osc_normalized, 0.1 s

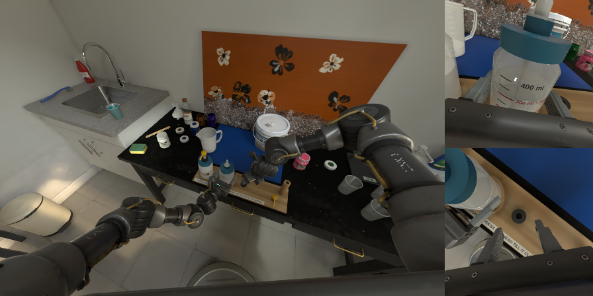R 531 -157 99, 32 15 -94, 44 -90 0, 56. L 594 -57 59, 84 -53 -14, -53 -85 0, 79. Base. Head -3 46. Camera 130 -4 749, 69 -4 -72, -5 -100 0

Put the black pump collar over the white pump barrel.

[0.000, 0.000, 0.000, 0.000, 0.000, 0.000, -0.02, 0.000, 0.000, 0.000, 0.000, 0.000, 0.000, -0.36, 0.000, 0.000, 0.000, 0.000, 0.000]
